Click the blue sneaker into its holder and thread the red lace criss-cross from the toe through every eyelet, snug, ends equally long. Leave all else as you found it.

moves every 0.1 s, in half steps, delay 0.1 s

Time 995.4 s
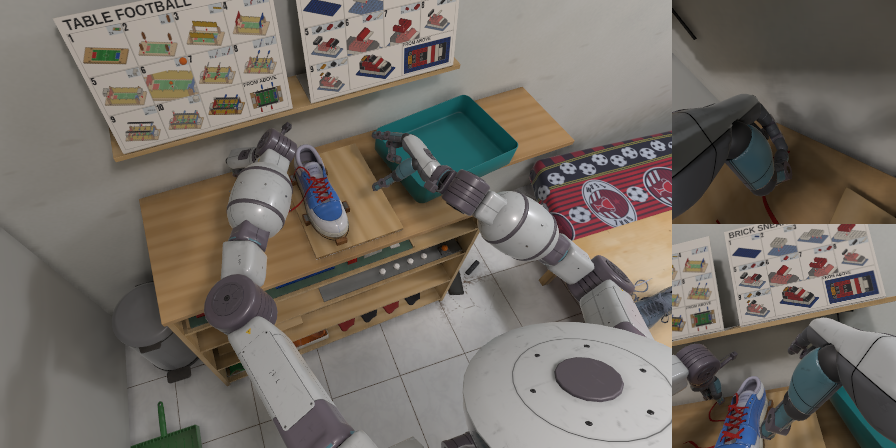C557 R525711436422558524498460591083t522488652i522629653m508554593e664745366 L430757460498599517598505481000t524451633i528435636m509444579e451705329

R510498497494486500500t500505501i500499500 L485492476504500499500
R519494494488474498500t500509501i500495501 L473484450507498498500
R528488493486470497500t500512501i500492502 L462480433510498497500t500496498i500505497
R527488490485468499500t500511500i500491501 L466478435512498496500t501495498i501506496
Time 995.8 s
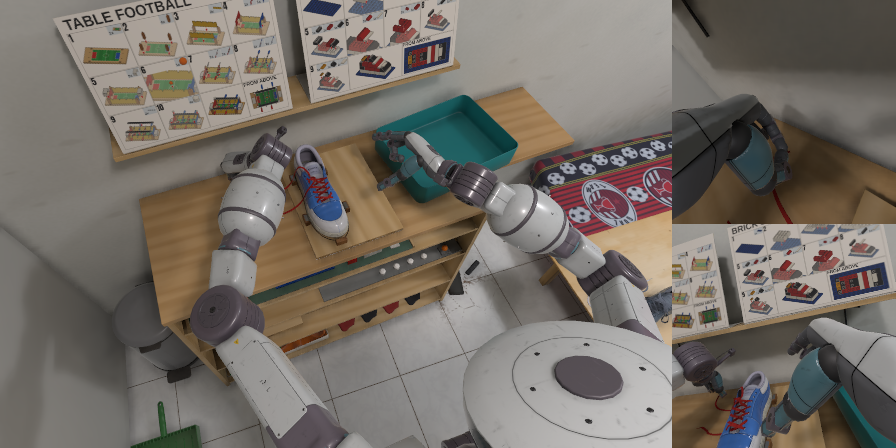C557 R527710435421560512487465593076t522494653i522626654m508554593e669740367 L427755454498598520598506482000t524451633i528435636m509444579e444706324

R528492493484468498500t500511500i500490501 L464478434512498496500i501507496e428506421
R527492497484468498500t500511500i500490500 L464474434514498497500t501493497i502508495e430502416
R525492496484468498500t500510499i500490500 L462470427519500494500
R525490494484468498500t500510494i499489500 L462462423525500494500t501492496i502509494
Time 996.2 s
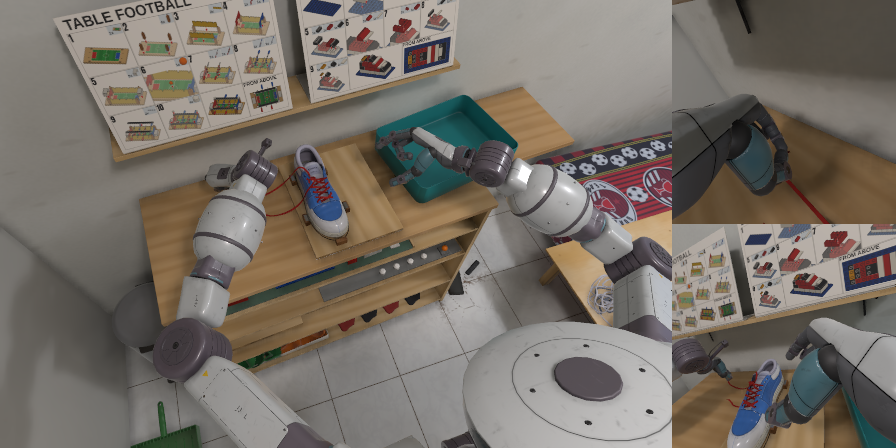C557 R532709432421560488467475591056t522507653i522613655m508554593e680727368 L420749440499595530598506484000t524451633i528436636m509444579e430708308

R522490493484468498500t502511486i500489494 L467454420528500493500t501492496
R519488494485468499500t502511483i501489488 L480446425531504492500
R516490497485468499500t502506487i503490483e481492517 L495434430534516487500e443492375
R511488498484468498500t501506492i503491486 L510422436538530484500e446484366
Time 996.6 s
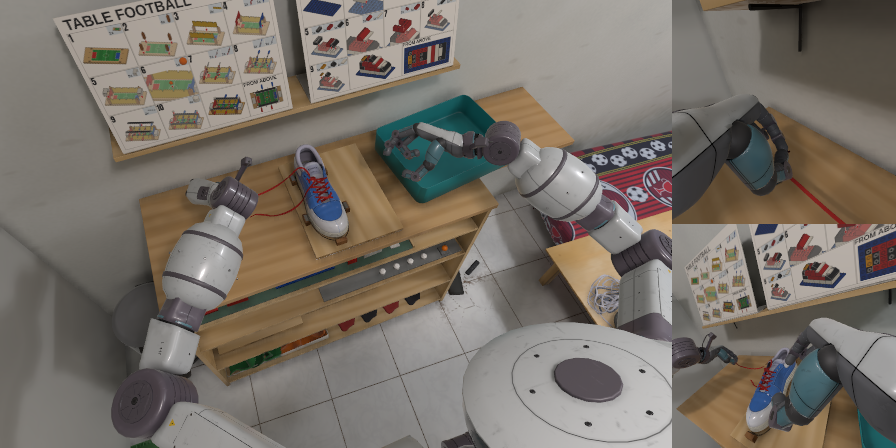C557 R537706430427558464447485583033t524522638i522597646m508554593e682721370 L414739425504587550598505483000t525450633i529436636m509444579e417710285

R508488494481476506500t500507497i502491492 L520410439542538483500e454480362
R508486494478488513500t500510498i501491497 L528408440542538483500e464480368
R508490496478494515500t500508500i501490500 L533406444543538481500e474478378
R505488498477494517500t500505500i501490500 L539404450543538481500e480476389
